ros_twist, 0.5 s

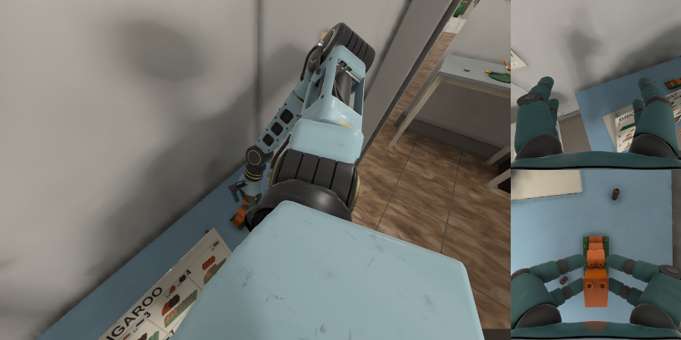R 260 -375 99, 14 34 -93, 93 -38 0, 22, tips 19 -19 109, 19 19 109, -19 20 109, -19 -21 109. L 422 238 437, 63 -52 -58, -63 -78 1, 112, tips 19 66 131, 19 -66 131, -19 -66 131, -19 66 131. Base. Head -67 50. Camera 81 -70 713, 25 -59 -76, -92 -39 0

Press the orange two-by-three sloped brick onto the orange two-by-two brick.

right_twist: {linear: {x: 0.002, y: -0.001, z: 0.011}, angular: {x: -0.02, y: 0.00, z: 0.00}}
right_gripper: {position: 0.038}
right_thumb: {thumb_x: 0.000, thumb_y: -0.016, thumb_z: 0.004}
right_index: {index_x: 0.000, index_y: 0.016, index_z: 0.006}
right_middle: {middle_x: 0.000, middle_y: 0.015, middle_z: 0.010}
right_ring: {ring_x: 0.000, ring_y: -0.016, ring_z: 0.013}
left_twist: {linear: {x: 0.001, y: -0.001, z: 0.000}, angular: {x: 0.00, y: 0.00, z: 0.00}}
left_gripper: {position: 0.112}
left_thumb: {thumb_x: 0.000, thumb_y: 0.000, thumb_z: 0.000}
left_index: {index_x: 0.000, index_y: 0.000, index_z: 0.000}
left_middle: {middle_x: 0.000, middle_y: 0.000, middle_z: 0.000}
left_ring: {ring_x: 0.000, ring_y: 0.000, ring_z: 0.000}
cmd_vel: {linear: {x: 0.000, y: 0.000}, angular: {z: 0.000}}
head: {pan: 0.00, tilt: 0.00}
